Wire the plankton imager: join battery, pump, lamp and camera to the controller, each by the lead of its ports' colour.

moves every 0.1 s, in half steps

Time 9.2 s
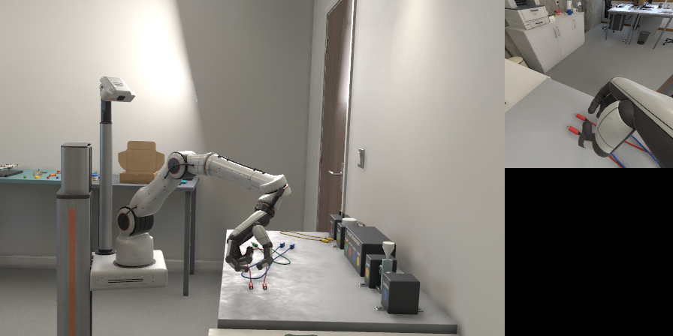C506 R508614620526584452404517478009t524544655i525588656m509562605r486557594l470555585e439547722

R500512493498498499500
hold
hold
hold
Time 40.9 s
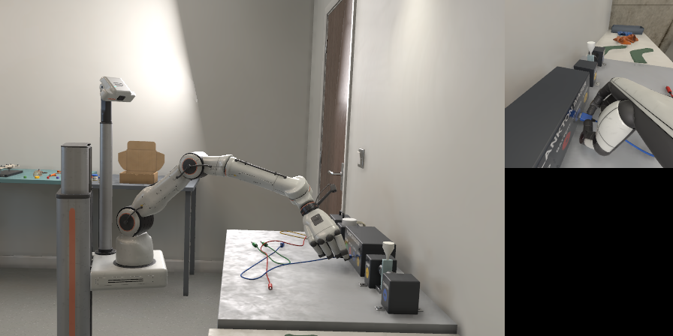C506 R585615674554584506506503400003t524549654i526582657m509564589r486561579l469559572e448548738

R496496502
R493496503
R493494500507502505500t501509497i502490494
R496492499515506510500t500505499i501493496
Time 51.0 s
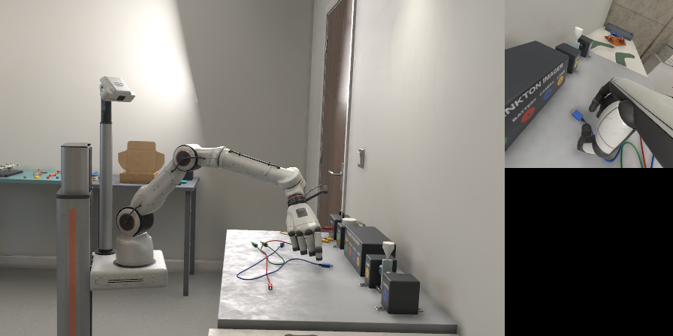C506 R561617676526596503504502400019t524538655i524595657m509562605r486557594l469555584e442541740

R500498500501504496500t500501499i500498499
R502500501500510490500t501504499i501495498m500500498r500501498l501500499
R504502501499512487500t500503500i500497500m499500500r500501500l501500500
R504504501499512487500t500502499i500497499m500500499r500500499
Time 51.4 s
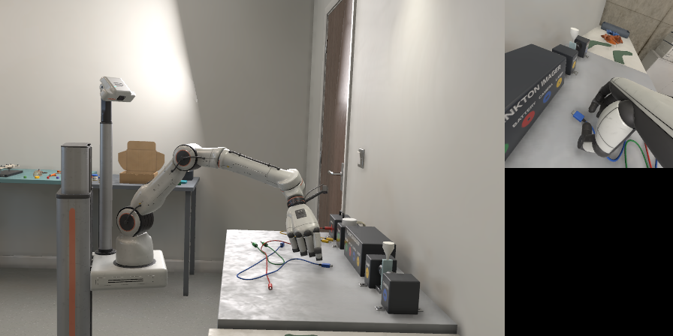C506 R563617676532595501499502400014t524541654i525591656m509562604r486557593l470555584e441541741

R504504501499512487500t500498501i500500501m500500501r500500501
R504504501496512488500t500499500i500498500
R504502501496512488500t501504499i501495498m500500498r500500497l500501498
R504504501499512487500t500502500i500499500m500500501r499500500l500500501
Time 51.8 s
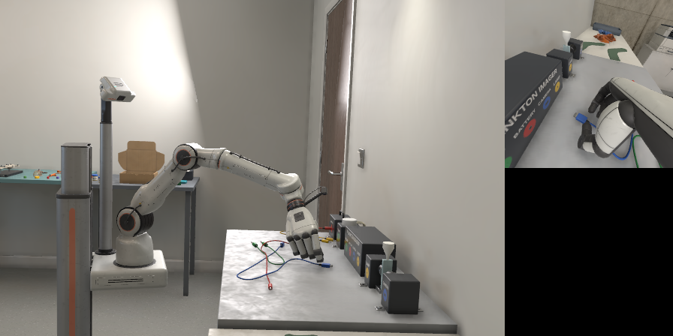C506 R565618675540591496490501401013t524541654i525590656m509561604r486557593l470556584e441541742

R504502501497514486500i500501501r500500501l500500501
R504502501496512488500r500500502
R506504502496512488500
R504504501496512488500
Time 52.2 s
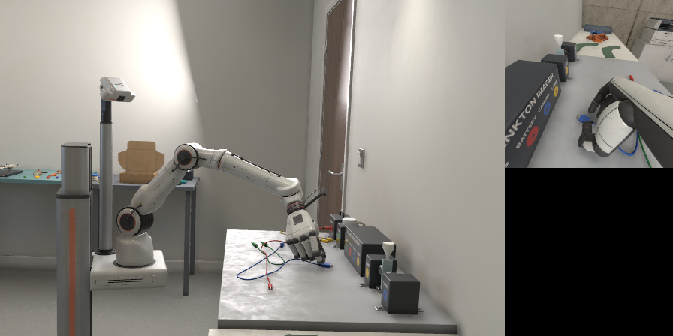C506 R567619675549587490480500402012t524543654i525591657m509561605r486557594l470556585e442541743

R502506501498508492500
R500508500498506496500
R500510500
R499510502
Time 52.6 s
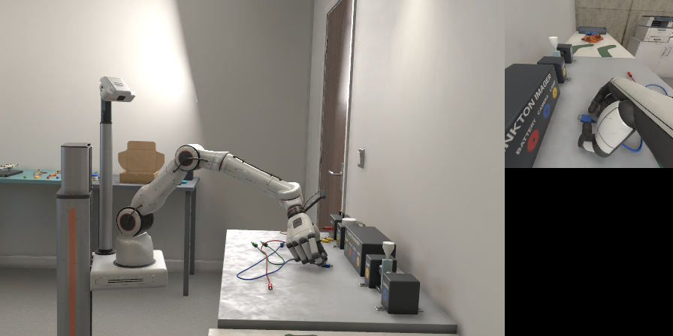C506 R567621674551585487476500403012t524543654i525591657m509561605r486557594l470556585e443542744

R497508501501500498500
R497506501
R499506502
R499508502
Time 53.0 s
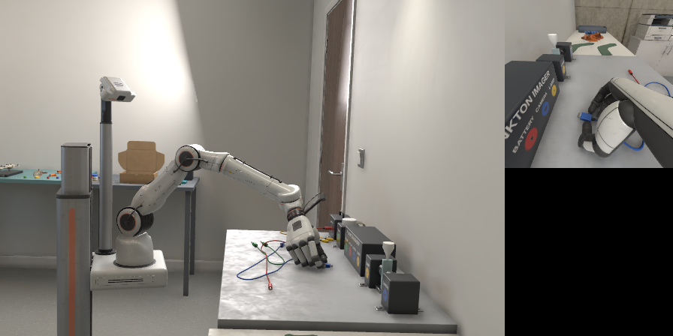C506 R567623674552584487475500403012t524543654i525591657m509561605r486557594l470556585e443542743

R499510502
R497498501i499501500
hold
hold
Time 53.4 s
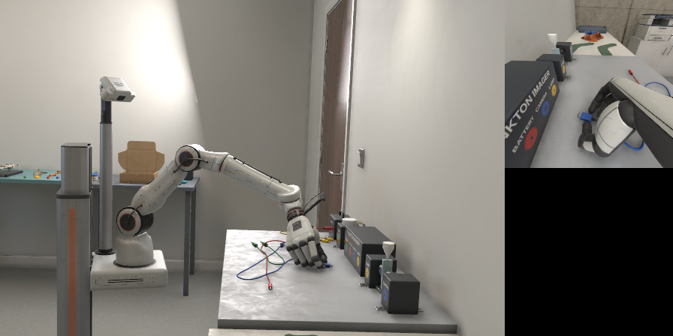C506 R567623674552585487476500403012t524542654i525591656m509561606r486557594l470556585e443542743

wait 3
Rt500502500i500499500
R499498502498500499500t500505500i500496500
R499500502
Ri501496500
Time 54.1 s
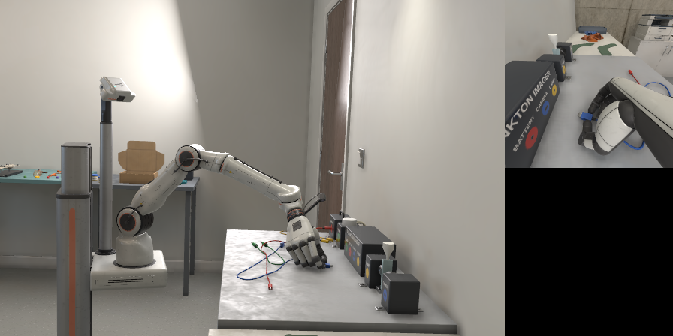C506 R568623675552584487476500403007t525547654i525588656m509561606r486557594l470556585e443542743

R498500499499500502500t500502500i501495500
hold
Rt499502500i500495500
R497500501t500499500i500499499
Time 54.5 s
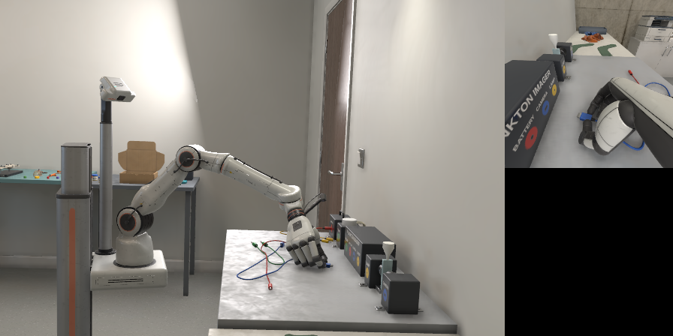C506 R568623675552585486476499403004t525548654i525584657m509561606r486557594l470556585e444542743

Rt500503498i501496497m500500497r500500497l500500497
Rt500507497i501493496m500499495r500500496l501500496
Rt500509496i501492496r500500496l501501496
Rt500509497i501492497m500500495r500500496l501501496
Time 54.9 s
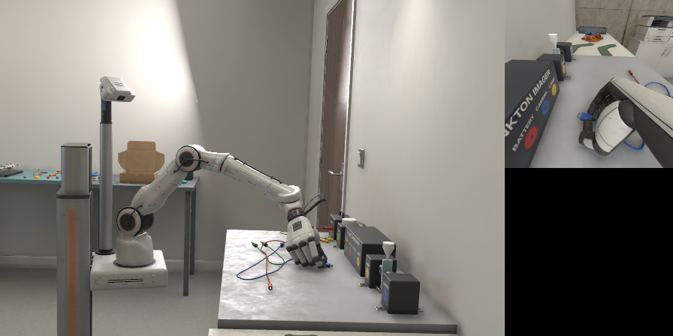C506 R567624675551585486476499403002t525549653i526583655m509561601r486557590l470556581e444542743

Rt500509497i501491497m500500495r500500496l501501496
R498486499t500508498i501492497r500500496
R498472499t500509497i502491496m500500496r500501496l500501497
R498450499500496500500t500507497i501493496m500500496r500501496l500501497
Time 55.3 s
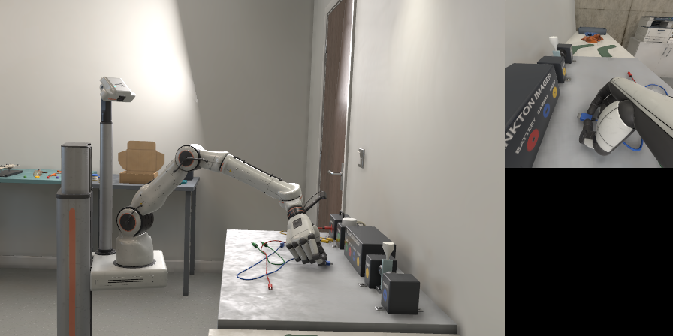C506 R567620674551585486476499403002t525549654i526583656m509561595r486557585l470557577e443542744

R498436499500490500500t500504499i501496498m500500496r499501496l500501497
R499446494503480502500t500503499i500497498m500501496r499501496l500501497
R504464491505472503500
R521492490503472502500i501496498m500502498r500502498l500501498
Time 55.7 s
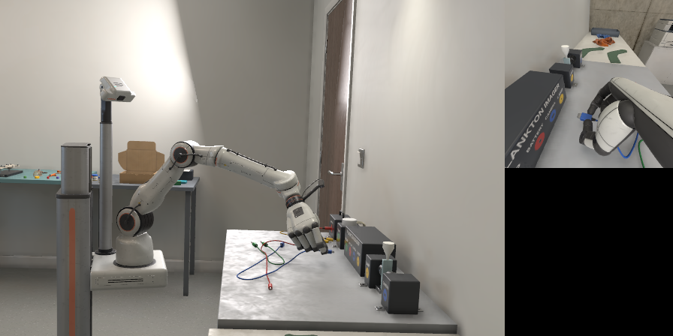C506 R568611673551586496491501400003t524548654i525583656m509562591r486558581l469559573e439538742

R538510494503476499500t501505498i501495498m500502498l500501499
R537520499t501506498i501494498r500502499
R529518500500496500500t501507497i501493497r499502499
R515508503t501508497i501492496
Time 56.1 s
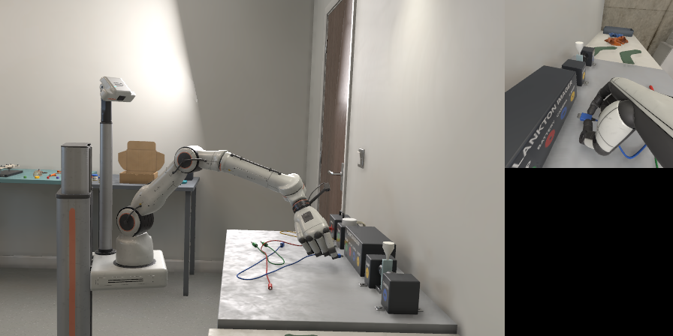C506 R576615673550586501500502400003t525549654i525583656m509564589r486561580l469560572e443543740

Rt501504498i501495497
Rt501503499i501497498
hold
R501500503501500498500t500503499
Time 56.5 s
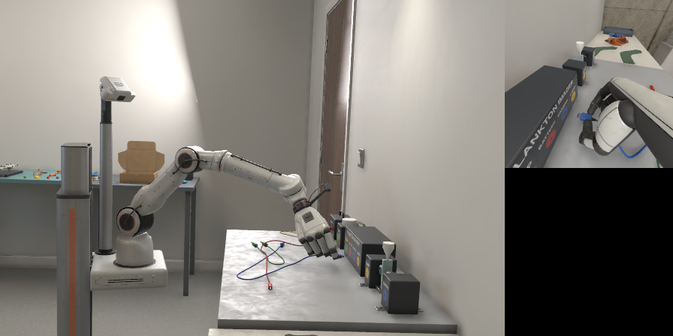C506 R576615673551586501500502400004t525548654i526583656m509564589r485561579l469560572e443543739

R508500503501500496500i500496499
R517500504503502492500
R520500506503502492500
R522500507501502491500t501504498i501495498
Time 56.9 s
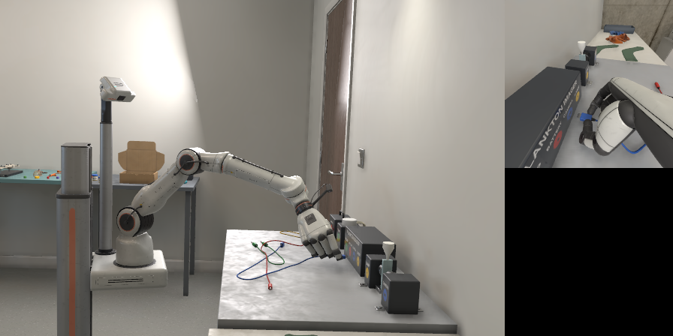C506 R580615674555584502499503400004t525548654i525583656m509564589r485561579l469560572e445545739

R521498505
R516498501501500496500
R512496501
R509496501
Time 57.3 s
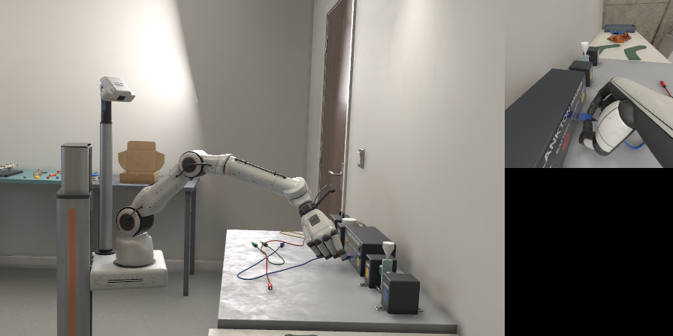C506 R584615675557582503499504400004t525548654i526583656m509564589r485561579l469560572e447547739

R509498501
R507498500
Rt501505499
Rt501506499i501494498
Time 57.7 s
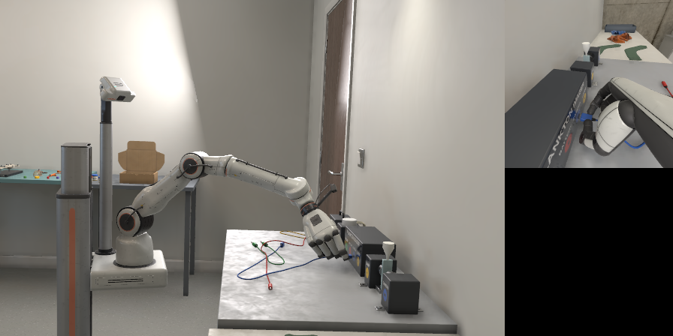C506 R585615674557582503499504400003t524548654i526583656m509564589r485561579l469560572e448548739

R501498503500500500500t501507498i501493497
Rt502508497
Rt502512495i502488494m500500501r500500501l501499501
Rt504522490i505479488m500500502r500500502l501499502
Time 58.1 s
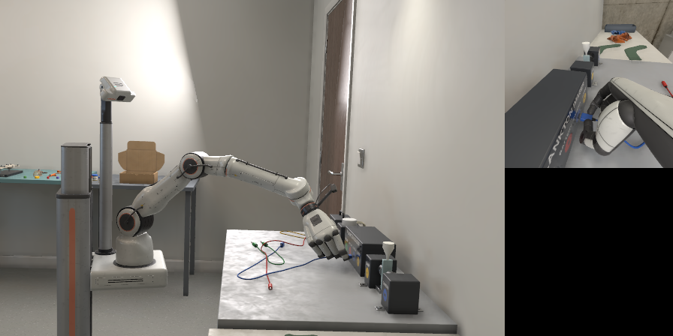C506 R585615674557582503499504400003t524549653i525583656m509564589r485561580l469559573e448548739

R502498504t506532482i507470479r500500501l501499501
R503498502i507469479
R505496503497502501500t506533482m500500499r500501498l500500499
R507496505
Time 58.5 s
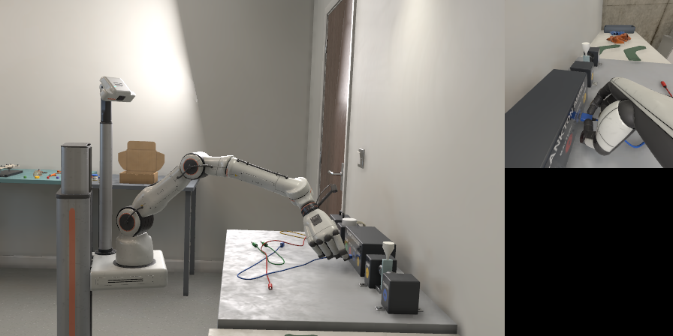C506 R586615674557582501498503400002t524550654i526583657m509564590r486561580l469559573e449549739

R507498505498502499500i507468478l500501499
R507498505
hold
hold
R505498506499504502500
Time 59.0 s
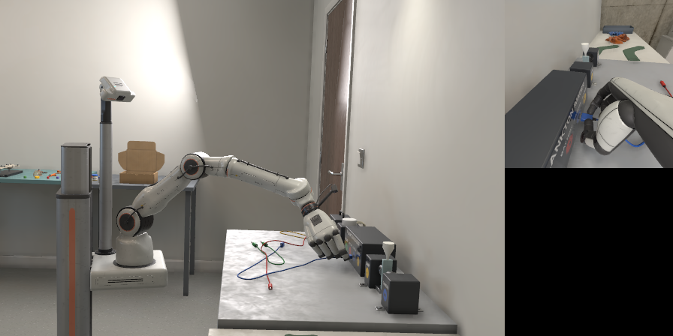C506 R586615674557582500497503400002t523551654i526584657m509564590r486561580l468560572e449549739

R506498509499508502500
R506498509500510500500
R508498510500508500500
R510498510
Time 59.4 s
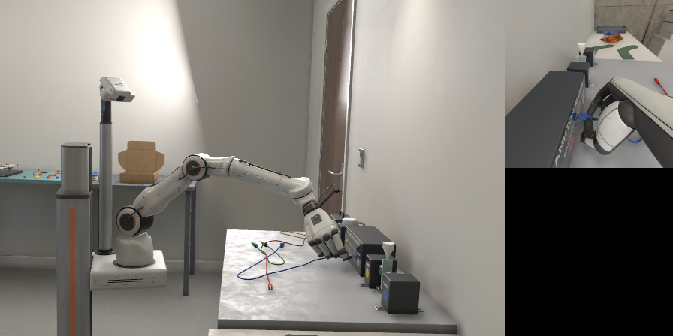C506 R586615675557582497490503401002t523551654i526584657m509564590r486561580l468560572e451550740

R513498509500502500500
R514498507
R516498509
R514498507
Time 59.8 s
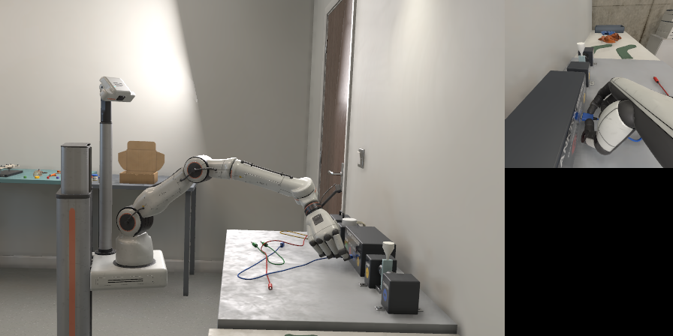C506 R587615675557582496488503401001t522552653i525584657m509564590r486561579l468560572e452552740

R516498509
R518498510497500501500
R519498511t508530483m500500499
R522498510
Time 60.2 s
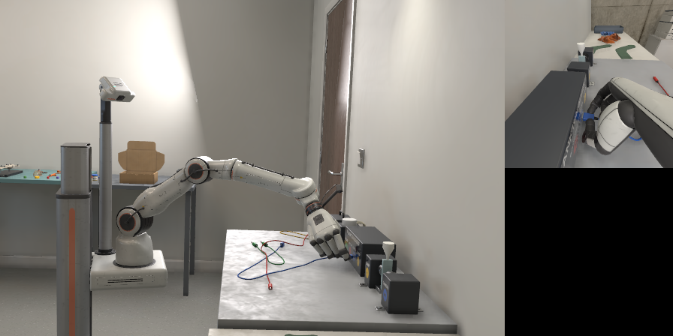C506 R588615675557582495487503401000t520552652i525584657m509564590r486561579l468560572e453553740

R519498511
R510498510
hold
R502498508
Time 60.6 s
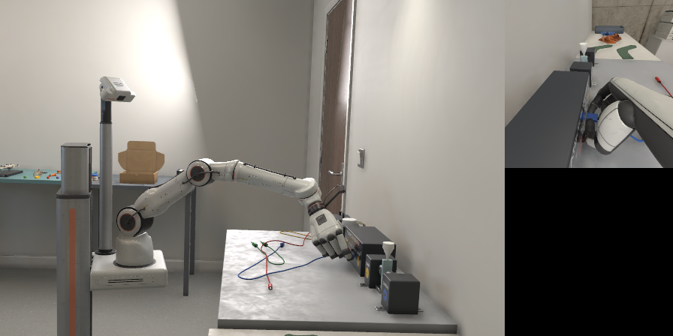C506 R590615675557582495487503401000t521552653i525584657m509564589r486561579l468560572e455555740

R499496509
R499496509500500500500
hold
hold
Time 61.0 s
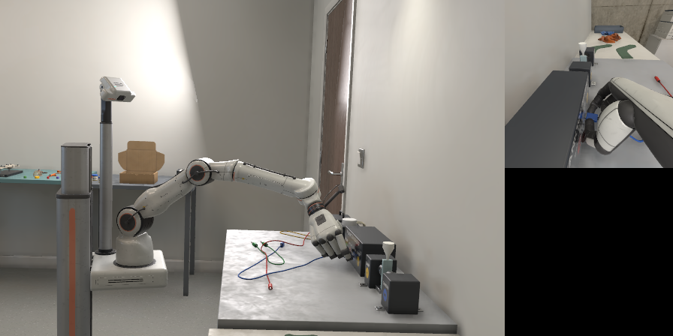C506 R589616675557582495487503401000t521552653i525584657m509564589r486561579l468560572e454554740

hold
hold
hold
hold
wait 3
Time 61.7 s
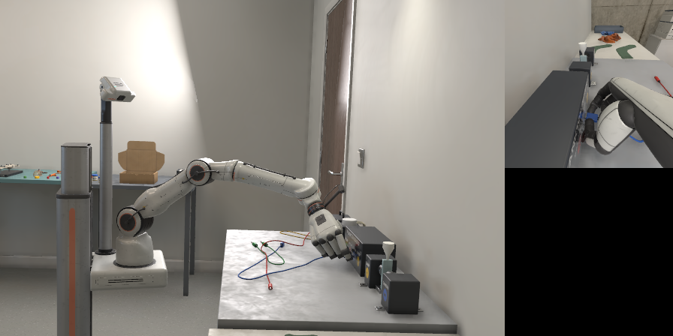C506 R589616675557582495487503401000t522552653i525584657m509564589r486561579l468560572e454555740

hold
hold
hold
hold
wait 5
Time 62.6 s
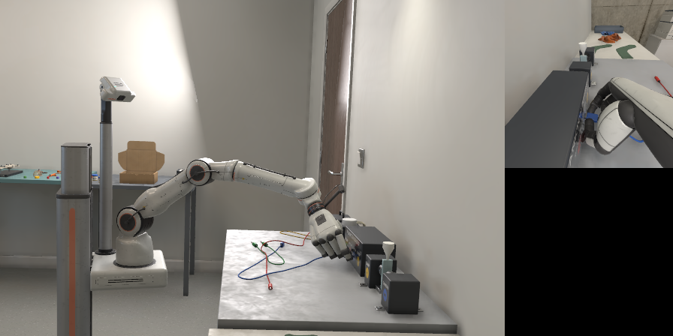C506 R589616675557582495487503401000t522552653i525584657m509564589r486561579l468560572e454555740

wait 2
Rt506530482i507468479
hold
R500496507
hold
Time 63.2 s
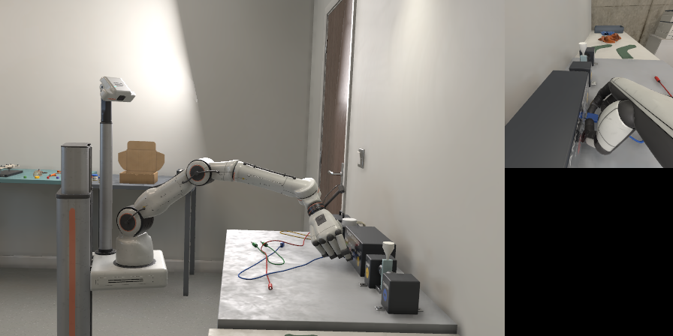C506 R589616675557582495487503401000t522552653i525584657m509564589r486561579l468560572e454555740

hold
hold
hold
R495498504t505527484i506470482
R488498499t505523487i505474485m500501499r500501499l501500499
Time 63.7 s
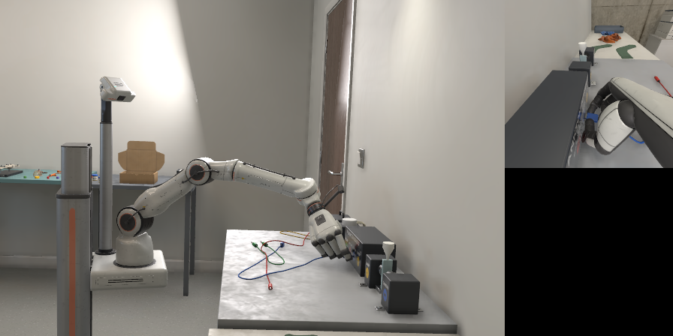C506 R589616675557582495487503401000t521552653i526584657m509564589r486561579l468560572e454554740

R482496498502498501500t505519489i504478488r500501498
R475498497503496502500t505515492i503482491m500501499
R472494498508490503500t504511495i501487494m500501497r499501497l500501498
R471492497509486504500t503507496i498491496m500501496r499501497l500501498
